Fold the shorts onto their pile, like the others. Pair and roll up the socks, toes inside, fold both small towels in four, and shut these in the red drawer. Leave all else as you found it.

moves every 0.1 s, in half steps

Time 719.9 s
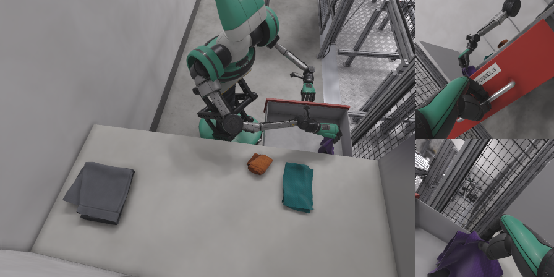C560 R640769397548587491586451483000t517539623i521554626m507553626r488548622l473549609e513734402 L630805478488576437516565575000t517460623i523447625m506448625r488444621l473445609e582753573

R465532509501500504500
R465532509
R465534509501500504500
R467534510501500504500
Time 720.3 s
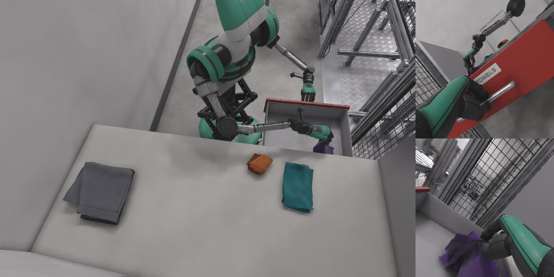C560 R634775398546588491587453483000t517539623i521554626m507553626r488548622l473549609e506739402 L630805478488576437516565575000t517460623i523447625m506448625r488444621l473445609e582753573

R467532507501500504500
R467532507501500504500
R467532507501500504500
R467532510501500504500e475506495
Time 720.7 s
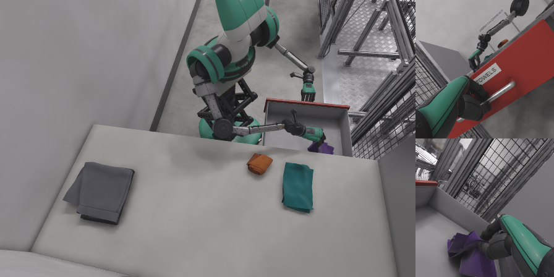C560 R627782400543590492588456482000t517539623i521554626m507553626r488548622l473549609e500742402 L630805478488576437516565575000t517460623i523447625m506448625r488444621l473445609e582753573

R468532506500500506500e476504494
R473528505501500504500e480506499
R478522505501500504500e483508502
R484514503
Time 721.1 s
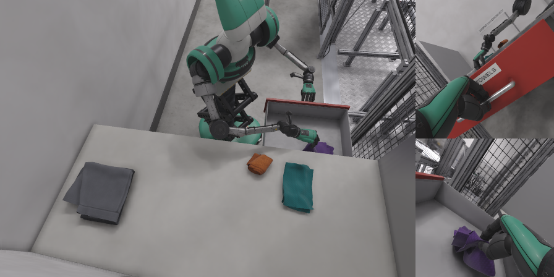C560 R621789402540591492589459482000t517539623i521554626m507553626r488548622l473549609e496744401 L630805478488576437516565575000t517460623i523447625m506448625r488444621l473445609e582753573

R491508502
hold
hold
hold
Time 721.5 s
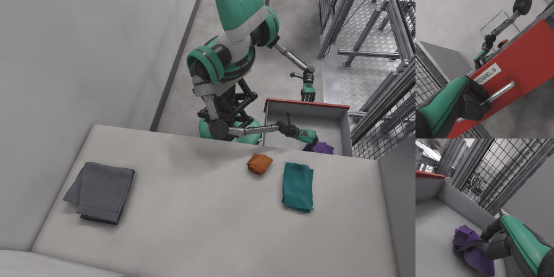C560 R620790402540591492589459482000t517539623i521554626m507553626r488548622l473549609e495744402 L630805478488576437516565575000t517460623i523447625m506448625r488444621l473445609e582753573

hold
hold
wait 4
R496502501
R491504502
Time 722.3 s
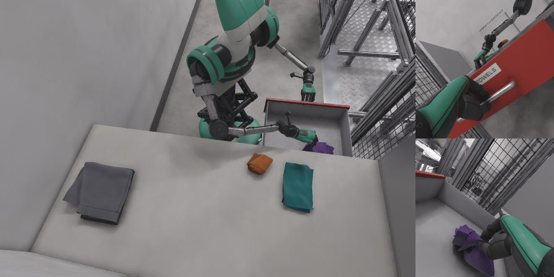C560 R619790402540591492590459482000t517539623i521554626m507553626r488548622l473549609e495744402 L630805478488576437516565575000t517460623i523447625m506448625r488444621l473445609e582753573

R489506502501500502500
R490506501
R491506502500500503500
R491506502
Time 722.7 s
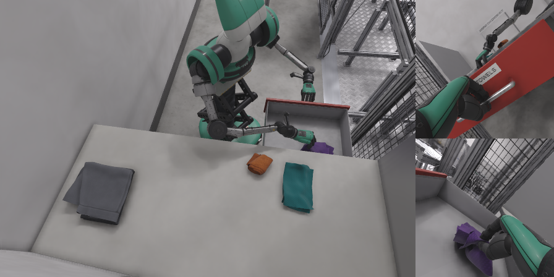C560 R617791402539592493590460482000t517539623i521554626m507553626r488548622l473549609e493745401 L630805478488576437516565575000t517460623i523447625m506448625r488444621l473445609e582753573

R490506504
R491506502501500502500
R491506502
R491506502500500503500
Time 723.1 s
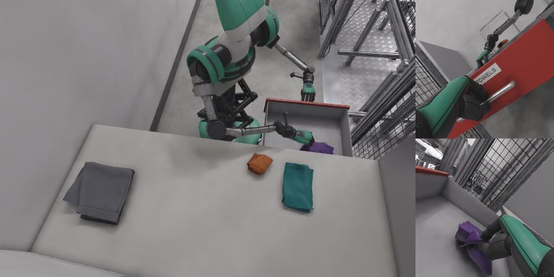C560 R616793403538592493590461482000t517539623i521554626m507553626r488548622l473549609e492745401 L630805478488576437516565575000t517460623i523447625m506448625r488444621l473445609e582753573

R490508504
R490508504
R490506501501500502500
R490506501
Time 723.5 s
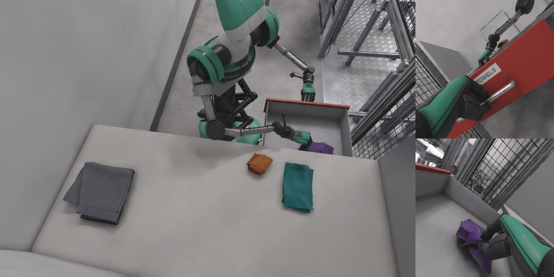C560 R614795403537593493591463482000t517539623i521554626m507553626r488548622l473549609e491746402 L630805478488576437516565575000t517460623i523447625m506448625r488444621l473445609e582753573

R491506502
R491508502500500503500
R491506502
R491506502
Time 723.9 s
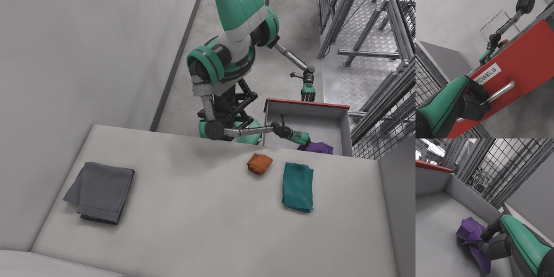C560 R612796403536593493591464482000t517539623i521554626m507553626r488548622l473549609e490746401 L630805478488576437516565575000t517460623i523447625m506448625r488444621l473445609e582753573

R491508502
R491508502501500502500
R491508502
R491506502
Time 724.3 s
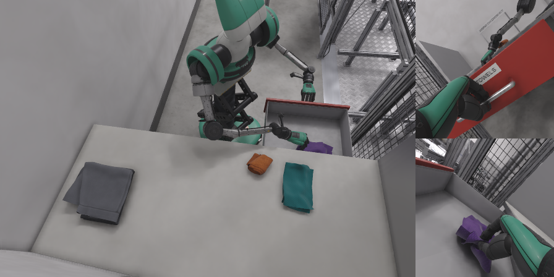C560 R610798404535594494592465482000t517539623i521554626m507553626r488548622l473549609e488746402 L630805478488576437516565575000t517460623i523447625m506448625r488444621l473445609e582753573

R491506502500500503500
R491506502
R491508502
R491508502
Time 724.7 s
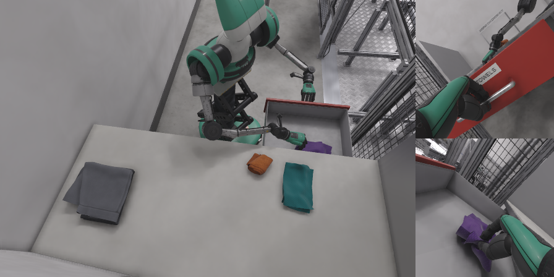C560 R608800404534594493592466482000t517539623i521554626m507553626r488548622l473549609e487747402 L630805478488576437516565575000t517460623i523447625m506448625r488444621l473445609e582753573

R493506501501500502500
R491508502
R491508502500500503500
R491508502
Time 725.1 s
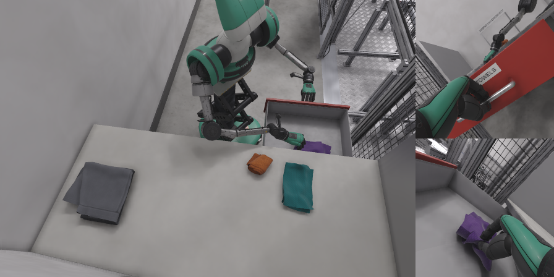C560 R607801405533594494593467482000t517539623i521554626m507553626r488548622l473549609e486747402 L630805478488576437516565575000t517460623i523447625m506448625r488444621l473445609e582753573

R493508501
R491510502500500503500
R490508501
R491506502
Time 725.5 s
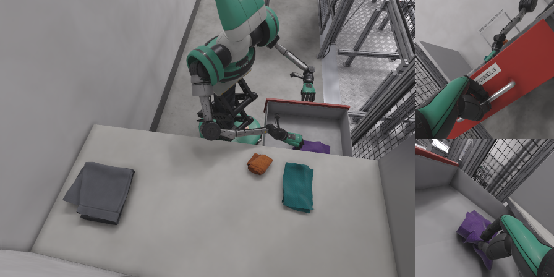C560 R605803405531595494593468482000t517539623i521554626m507553626r488548622l473549609e485747402 L630805478488576437516565575000t517460623i523447625m506448625r488444621l473445609e582753573

R491508502501502502500
R493508501
R493508501500500503500
R493508501
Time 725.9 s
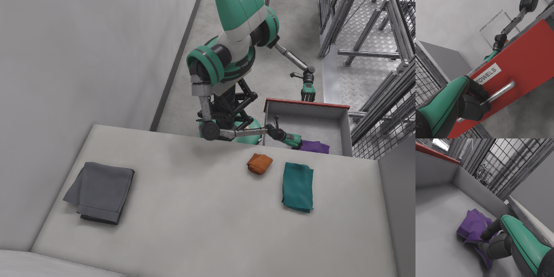C560 R603805405530595494593469481000t517539623i521554626m507553626r488548622l473549609e484748403 L630805478488576437516565575000t517460623i523447625m506448625r488444621l473445609e582753573

R493508504501500502500
R491510502501500502500
R491508502
R493508501500500503500
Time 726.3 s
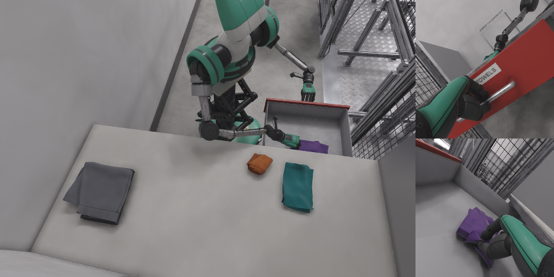C560 R602807405529596494594470481000t517539623i521554626m507553626r488548622l473549609e483748403 L630805478488576437516565575000t517460623i523447625m506448625r488444621l473445609e582753573

R494508502
R494508502500500503500
R491508502
R493508501501500502500
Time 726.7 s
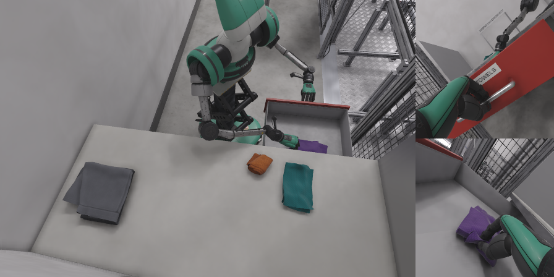C560 R600809406527596494594472481000t517539623i521554626m507553626r488548622l473549609e483748403 L630805478488576437516565575000t517460623i523447625m506448625r488444621l473445609e582753573

R494508502501500502500i498475488
R496506501
hold
hold
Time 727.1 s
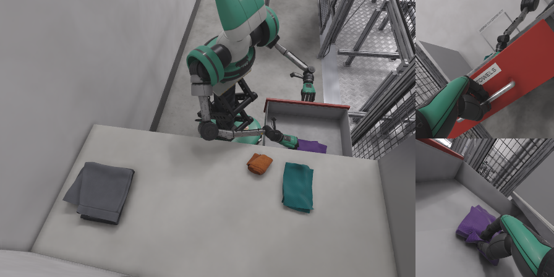C560 R600810406527596495594473481000t517539624i522554626m507553626r488548622l473549609e482749403 L630805478488576437516565575000t517460623i523447625m506448625r488444621l473445609e582753573

hold
R494500502500500503500t503536481
R489500502t502529485i498481491m498491495r499503500l499503501
R487498503501500504500t499509496i499499498m498503498r499510500l498512501
R487498503t498489500i501514500m498515499r499523502l498519501
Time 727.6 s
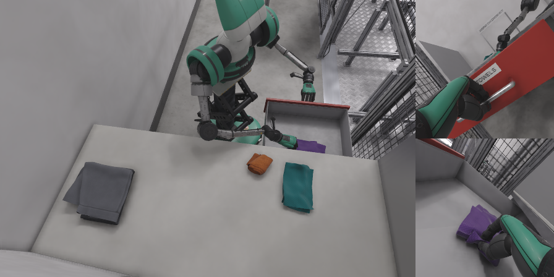C560 R598810406525597495595474481000t516540623i519555626m505554625r487551622l472553610e481748403 L630805478488576437516565575000t517460623i523447625m506448625r488444621l473445609e582753573

R487498503501500504500t499483501i502515499m499516500r500516500l500517500
R486500502501500504500t498480502i501516499m499514501r501508499l501509499
R487498503501500504500t499490501i500507499m500506500r501505498l502507499
R487498503501502504500t500498500i500501500m500501500l501504499
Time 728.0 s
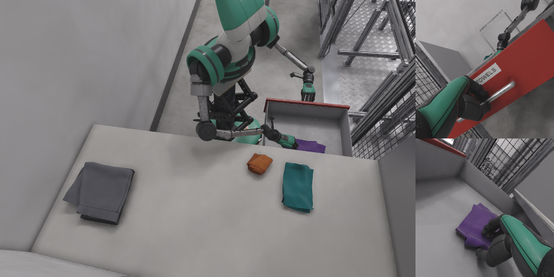C560 R595810407522597496596477481034t515522624i521572625m504571625r487567622l472570610e480747402 L630805478488576437516565575000t517460623i523447625m506448625r488444621l473445609e582753573

R487498503501500504500
R487496503501500504500r500501500
R489496502
R489496502501500504500
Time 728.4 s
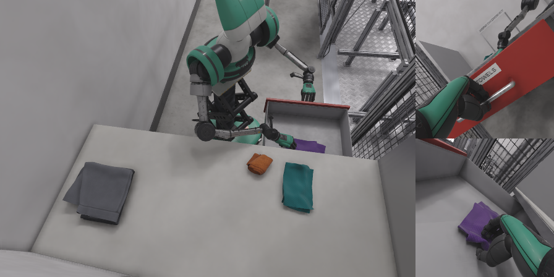C560 R592810407520598496596480480032t515523624i521570625m504570625r488571621l472573609e478746401 L630805478488576437516565575000t517460623i523447625m506448625r488444621l473445609e582753573

R487496503500500506500
R489494502e496490490
R491498502500500503500
hold
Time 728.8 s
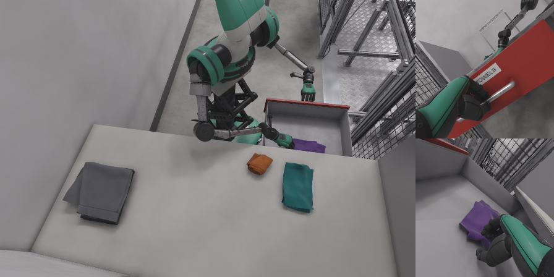C560 R590809408517598496596483480032t515523624i521570625m504570625r488571621l472573609e477745400 L630805478488576437516565575000t517460623i523447625m506448625r488444621l473445609e582754573

hold
hold
R497484500t500494500i500506500m500506500r500506500l500507500
R496464501t500491500i500509500m500509500r500509500l500508500
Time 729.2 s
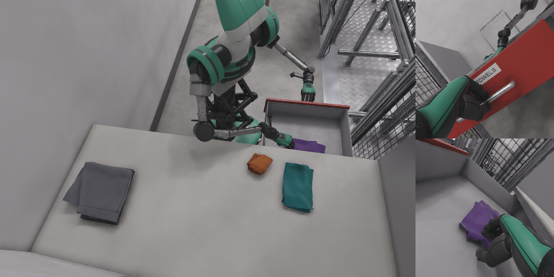C560 R590807408517599496597483480038t515520624i521573625m504573625r488574621l472576609e477745399 L630805478488576437516565575000t517460623i523447625m506448625r488444621l473445609e582754573

R493442501l500507500
R493430501502500499500l500504500
R494422500
R497422500499502498500
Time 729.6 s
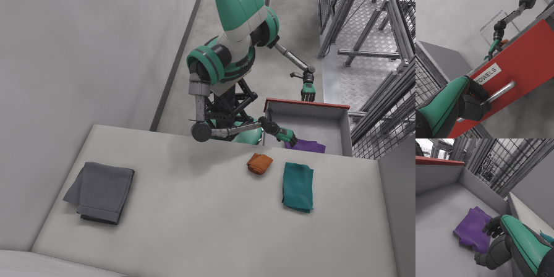C560 R588793408518598497596482480050t515514624i521579625m504579625r488580621l472582609e474740396 L630805478488576437516565575000t517460623i523447625m506448625r488444621l473445609e582754573

R499420498499506498500
R498422501500506497500
R499420498500506497500e501472483
R497424500499506498500
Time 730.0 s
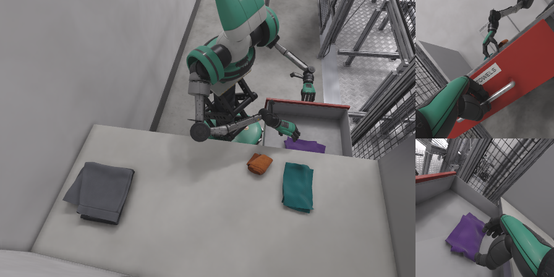C560 R588776408520598495595480476050t515514624i521579625m504579625r488580621l472582609e473736393 L630805478488576437516565575000t517460623i523447625m506448625r488444621l473445609e582754573

R499428498499506498500
R500438500
R500454500500502500500
R500466500500502500500
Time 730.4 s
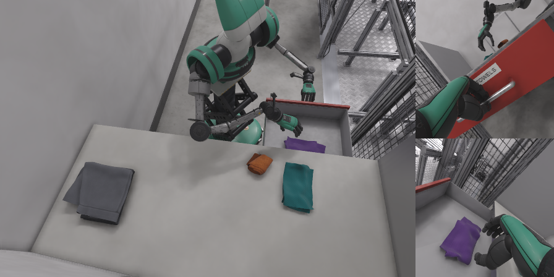C560 R588765408520598494594479473050t515514624i521579625m504579625r488580621l472582609e474732391 L630805478488576437516565575000t517460623i523447625m506448625r488444621l473445609e582753573

R500482500
hold
hold
hold
R499494493500506500500
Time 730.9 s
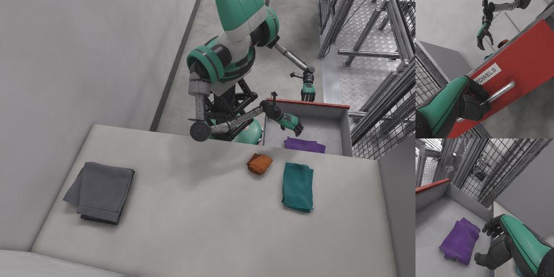C560 R588763407520598494594479472050t515514624i521579625m504579625r488580621l472582609e475731391 L630805478488576437516565575000t517460623i523447625m506448625r488444621l473445609e582753573

R500488484501514502500
R500480476503524503500
R501476467503530503500
R501474465503532503500
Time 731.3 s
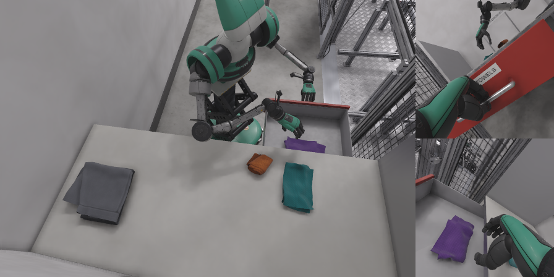C560 R588759402517598493588481456050t515514624i521579625m504579625r488580621l472582609e477731390 L630805478488576437516565575000t517460623i523447625m506448625r488444621l473445609e582753573

R500474463501532504500
R501476465502532506500
R503478463504532505500e529490496
R503482463503534503500
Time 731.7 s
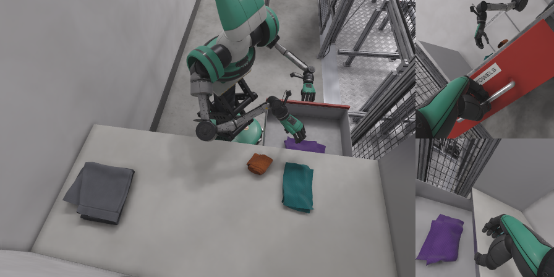C560 R588755395513599492578485439050t515514624i521579625m504579625r488580621l472582609e483730390 L630805478488576437516565575000t517460623i523447625m506448625r488444621l473445609e582753573

R501484462501534504500
R501488462502532506500
R501490462502532506500
R501494462503532503500
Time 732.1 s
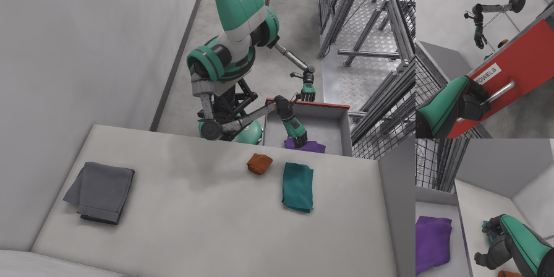C560 R588753386507599492559489420050t515514624i521579625m504579625r488580621l472582609e489729390 L630805478488576437516565575000t517460623i523447625m506448625r488444621l473445609e582753573

R501496462503532503500
R500498460503532503500
R500500460504532502500
R502500459503534500500
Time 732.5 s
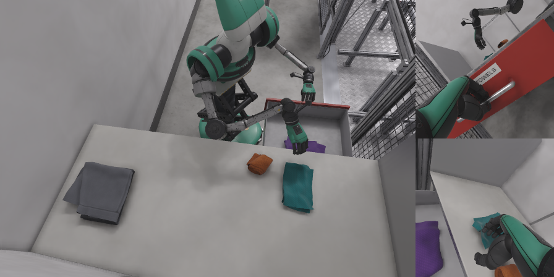C560 R588752378504600493539492408050t515514624i521579625m504579625r488580621l472582609e494729391 L630805478488576437516565575000t517460623i523447625m506448625r488444621l473445609e582753573

R502500459503534500500
R502500459504532502500e527488503
R502500459504532502500e527488503
R502502459504532502500e528490505
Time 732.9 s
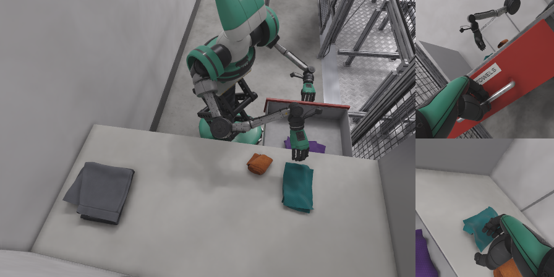C560 R589753369502600496516495401050t515514624i521579625m504579625r488580621l472582609e500727392 L630805478488576437516565575000t517460623i523447625m506448625r488444621l473445609e582753573

R502504459503532500500
R500504457503532500500
R500504457504532502500
R501504462504530502500
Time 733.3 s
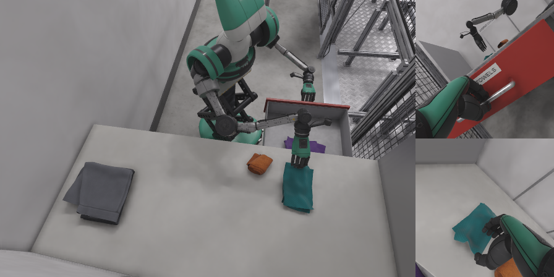C560 R589754360500600499493499400050t515514624i521579625m504579625r488580621l472582609e506725393 L630805478488576437516565575000t517460623i523447625m506448625r488444621l473445609e582753573

R503504466503526500500
R502504475502520499500
R500504484500514500500
R499502493
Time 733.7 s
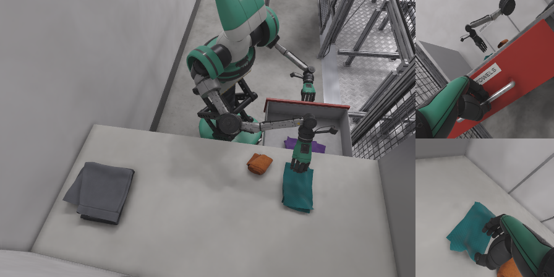C560 R589755356501600500481500402050t515514624i521579625m504579625r488580621l472582609e511724395 L630805478488576437516565575000t517460623i523447625m506448625r488444621l473445609e582753573

hold
R499498498
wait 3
R501506504t500502500r500496500l500496500
R504512507t501512499i500495499m500497499
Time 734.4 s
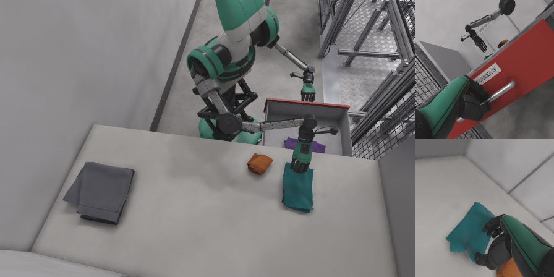C560 R589755356500600500480500402049t515515624i521579625m504579625r488579621l472581609e511724395 L630805478488576437516565575000t517460623i523447625m506448625r488444621l473445609e582753573

R505522512t500503500i500498500m500498500r500498500l500498500
R505528515t500508500i500496500m500497500r500499500l500499500
R505532515503500500500t501519496i500489499m500494499
R505532512t500501500i500499500m500499500
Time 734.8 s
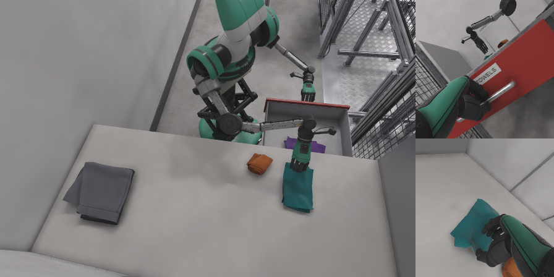C560 R590761358500600500480500402032t515527623i521573625m504575625r488576621l472578609e511726397 L630805478488576437516565575000t517460623i523447625m506448625r488444621l473445609e582753573

R504534507t500492501
R504534507t499486502m500502501
R502530506
R501526504
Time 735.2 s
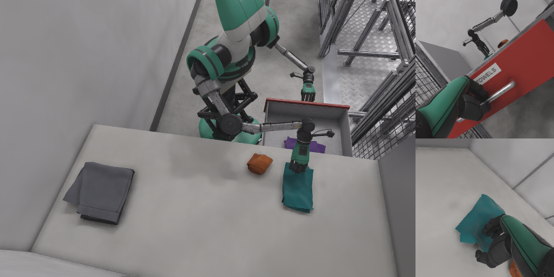C560 R591768360500600501480501402041t515519624i521575625m504576625r488576621l472578609e512729398 L630805478488576437516565575000t517460623i523447625m506448625r488444621l473445609e582753573

R498520501e497502500
R498514501
hold
hold
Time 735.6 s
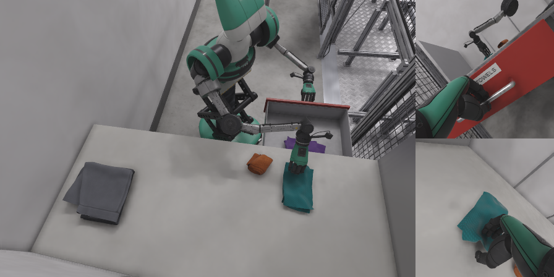C560 R591771360500600501480501402042t515518624i521575625m504576625r488576621l472578609e511730398 L630805478488576437516565575000t517460623i523447625m506448625r488444621l473445609e582753573

hold
R500500500
R500502500
R500506500
R500506500
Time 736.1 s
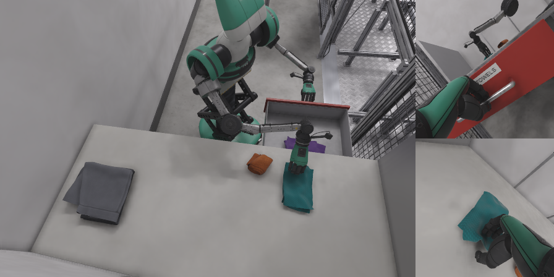C560 R591772360500600501480501402042t515518624i521575625m504576625r488576621l472578609e511730398 L630805478488576437516565575000t517460623i523447625m506448625r488444621l473445609e582753573

R500506500
R498508501
R498510501
hold
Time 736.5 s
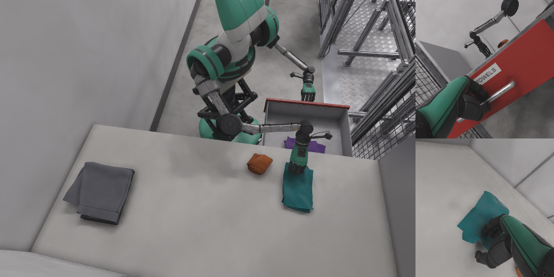C560 R591772360500600500480500402042t515518624i521575625m504575625r488576621l472578609e511730399 L630805478488576437516565575000t517460623i523447625m506448625r488444621l473445609e582753573

hold
Ri500501501
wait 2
Rt500505500i500496500m500495500r500495500l500495500
Ri500495500
Ri500495500m500495500r500495500l500495500
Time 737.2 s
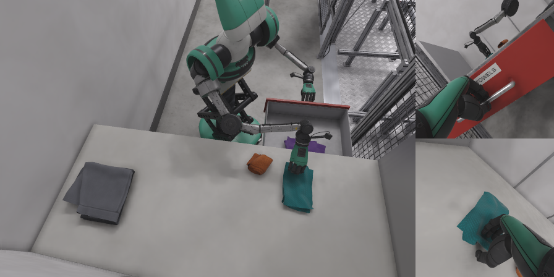C560 R591772360500600500480500402036t515522624i521572625m504572625r488572621l472574609e511730399 L630805478488576437516565575000t517460623i523447625m506448625r488444621l473445609e582753573

Rt500504500i500495500m500495500r500495500l500495500
R498506501i500495500m500495500r500495500l500495500
Rt500503500i500495500m500495500r500495500l500495500
Rt500504500i500495500m500495500r500495500l500495500
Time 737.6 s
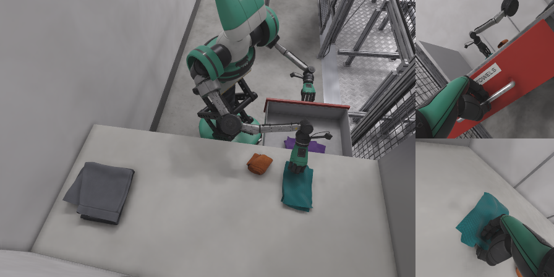C560 R591772360500600500480500402028t515525624i521568625m504568625r488567621l472569609e511730399 L630805478488576437516565575000t517460623i523447625m506448625r488444621l473445609e582753573

Rt500504500i500495500m500495500r500495500l500495500
Rt500504500i500495500m500495500r500495500l501495500
Rt500504500i500495500m500495500r500495500l501495500
R500508503t500504500i500495500m500495500r500495500l500495500
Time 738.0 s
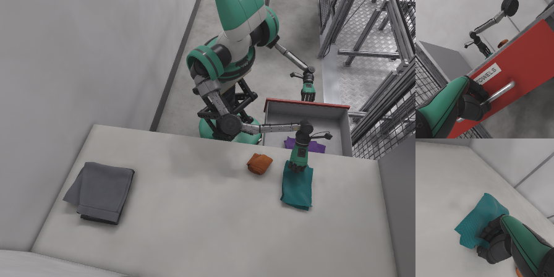C560 R591772360500600500480500402017t515530624i521562626m504561625r488560621l473562609e511730399 L630805478488576437516565575000t517460623i523447625m506448625r488444621l473445609e582753573

Rt500504500i500495500m500495500r500495500l500495500
Rt500505500i500494500m500495500r500495500l500495500
Rt500505500i500494500m500495500r500495500l500495500
R498508501t500507500i500498500m500494500r500495500l500495500
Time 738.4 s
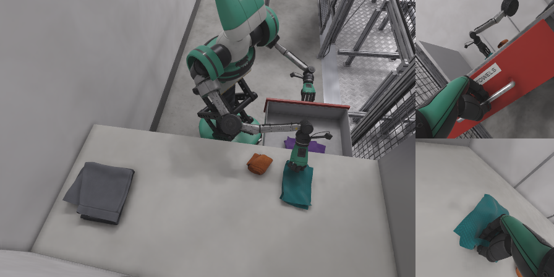C560 R591772360501600500480500402011t515531625i521558627m504556626r488554622l472556609e511730399 L630805478488576437516565575000t517460623i523447625m506448625r488444621l473445609e582753573

Rt500503499i500499499m500494499r500495500l500495500
R498508501m500493499r500495500l500495500
Rm500493499r500496500
Rt501519495i500491498m501496498r500499500l500499500
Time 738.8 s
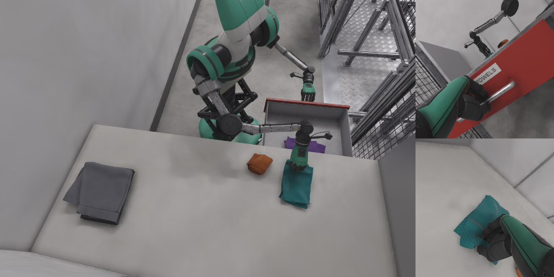C560 R591772360500600500480500402008t515531625i520556625m504551626r487548622l472550609e511730399 L630805478488576437516565575000t517460623i523447625m506448625r488444621l473445609e582753573

Rt503534487i499485494m501494496
Rt505543479i499479491m501491494
Rt504540479i499481491
Rr500499500
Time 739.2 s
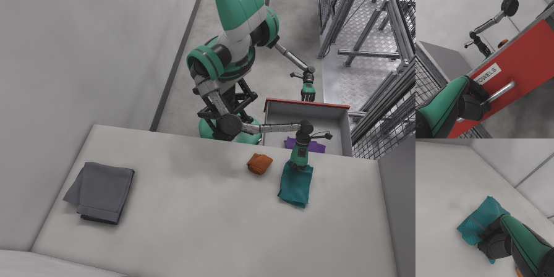C560 R591772360500600500480501402000t517538624i520553625m504551625r487548622l472550609e512730399 L630805478488576436516565575000t517460623i523447625m506448625r488444621l473445609e582753573

Rl501499500
R497508500t503538479i498480490m501489494
hold
Rm502489495
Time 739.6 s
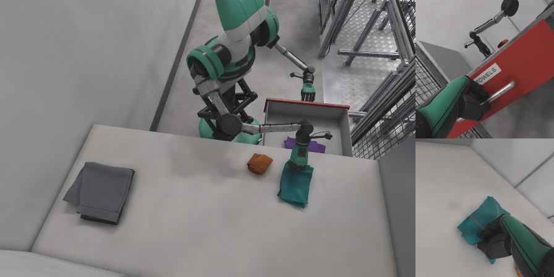C560 R591772360500600500480500402000t518538624i523553625m502550625r487547622l473549609e512730399 L630805478488576436516565575000t517460623i523447625m506448625r488444621l473445609e582753573

hold
hold
Rt503539479
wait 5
R498506501
hold
R497508500
hold
hold
hold
hold
R499496498500500500500
R499492498498498501500
